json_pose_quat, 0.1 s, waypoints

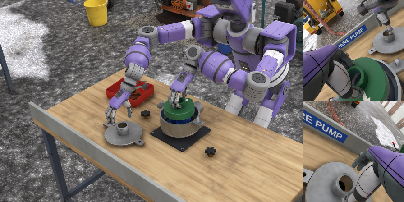R 698 -199 93, 0 0 -100, 99 -17 0, 71, tips 15 4 124, 21 90 125, 4 90 126, -13 91 122. L 518 -9 171, 0 0 -100, -100 0 0, 48, tips 15 -15 125, 21 -79 126, 4 -78 126, -13 -71 121. Base. Camera 1634 1051 1200, -56 -62 -55, -70 71 -8
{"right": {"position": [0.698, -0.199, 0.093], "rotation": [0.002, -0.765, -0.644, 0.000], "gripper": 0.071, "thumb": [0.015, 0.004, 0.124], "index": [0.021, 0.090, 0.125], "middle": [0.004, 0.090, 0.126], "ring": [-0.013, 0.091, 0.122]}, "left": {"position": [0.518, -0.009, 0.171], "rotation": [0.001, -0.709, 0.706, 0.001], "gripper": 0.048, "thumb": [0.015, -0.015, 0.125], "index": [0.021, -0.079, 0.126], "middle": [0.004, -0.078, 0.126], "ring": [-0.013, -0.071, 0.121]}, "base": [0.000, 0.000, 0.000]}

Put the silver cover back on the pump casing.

{"right": {"position": [0.698, -0.199, 0.083], "rotation": [-0.002, -0.765, -0.644, -0.001], "gripper": 0.072, "thumb": [0.015, 0.003, 0.124]}, "left": {"position": [0.515, -0.009, 0.169], "rotation": [0.001, -0.709, 0.706, -0.001], "gripper": 0.034, "thumb": [0.018, -0.048, 0.116], "index": [0.020, -0.058, 0.121], "middle": [0.005, -0.065, 0.122], "ring": [-0.013, -0.072, 0.121]}}
